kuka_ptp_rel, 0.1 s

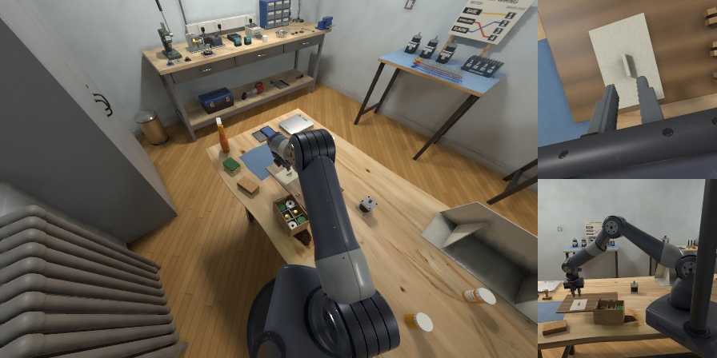R joints -31 69 52 -23 53 79, 641 263 98, 28 -20 -94, -58 -81 0, 24. Torso joints 572. Base. Camera 13 176 810, 58 17 -79, 28 -96 0

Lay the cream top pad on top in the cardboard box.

PTP_REL {A1 0.38, A2 1.40, A3 -0.74, A4 -0.15, A5 -0.72, A6 -0.06}
